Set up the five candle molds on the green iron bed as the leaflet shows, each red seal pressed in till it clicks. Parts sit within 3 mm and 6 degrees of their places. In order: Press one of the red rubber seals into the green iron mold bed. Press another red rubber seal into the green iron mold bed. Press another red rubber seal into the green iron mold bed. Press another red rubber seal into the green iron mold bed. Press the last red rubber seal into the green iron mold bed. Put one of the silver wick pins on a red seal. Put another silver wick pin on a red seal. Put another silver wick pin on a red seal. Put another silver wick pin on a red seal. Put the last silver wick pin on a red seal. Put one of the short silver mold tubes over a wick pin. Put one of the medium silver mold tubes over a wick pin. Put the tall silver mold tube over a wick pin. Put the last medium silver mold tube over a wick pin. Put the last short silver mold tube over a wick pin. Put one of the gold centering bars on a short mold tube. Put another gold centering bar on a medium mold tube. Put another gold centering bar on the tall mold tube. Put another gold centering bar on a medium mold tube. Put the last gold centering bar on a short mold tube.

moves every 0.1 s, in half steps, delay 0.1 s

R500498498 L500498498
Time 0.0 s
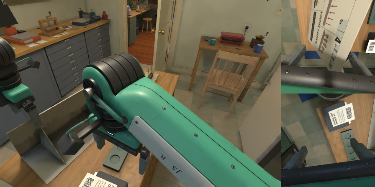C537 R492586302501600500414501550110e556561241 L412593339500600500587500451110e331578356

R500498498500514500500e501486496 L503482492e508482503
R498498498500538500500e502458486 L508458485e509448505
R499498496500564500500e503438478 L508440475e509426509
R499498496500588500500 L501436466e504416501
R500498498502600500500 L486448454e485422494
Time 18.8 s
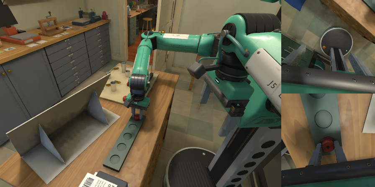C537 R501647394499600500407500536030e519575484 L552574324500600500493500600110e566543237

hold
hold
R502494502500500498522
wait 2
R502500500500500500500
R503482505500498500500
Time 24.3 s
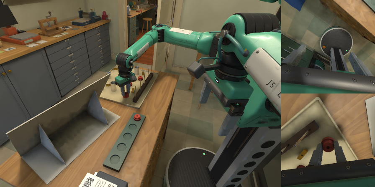C537 R484638436500600499428499430028e536570511 L552574325500600500493500600110e566544237

R525418467500522500500
R535448450500532500500
R539480439502538498500
R539500437500540498500
R537512437500540500500
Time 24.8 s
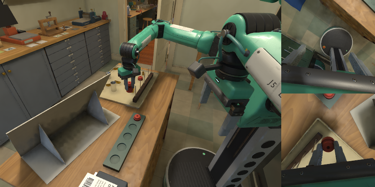C537 R492623422500600500411500455028e532563506 L552574324500600500493500600110e566544237

R533516438500538500500e469502459
R529518435500538500500e466502453
R528520433498538500500e467510449
R524520431498540500500e467512447
R518520430500540500500
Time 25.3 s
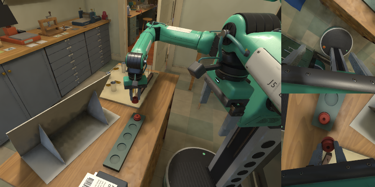C537 R499629405500600500401500489028e523565494 L552574324500600500493500600110e566543237

R510518431500538500500
R502520430500538500500
R494524430500540500500
R487528434500538500500
R483538445498532502500
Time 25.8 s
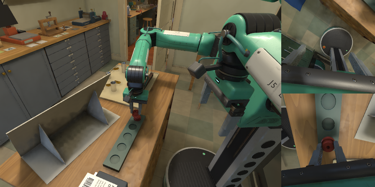C537 R498635386501600501403501525028e515569476 L552574324500600500493500600110e566543237

R484542459498526502500
R491528481500514502500
R497508495
hold
hold
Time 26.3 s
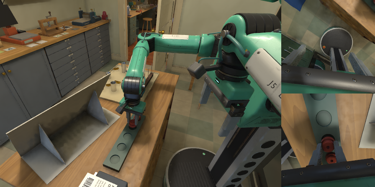C537 R496641380500600500407500536028e514573470 L552574324500600500493500600110e566543237

hold
hold
hold
R501500504
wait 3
R502506500
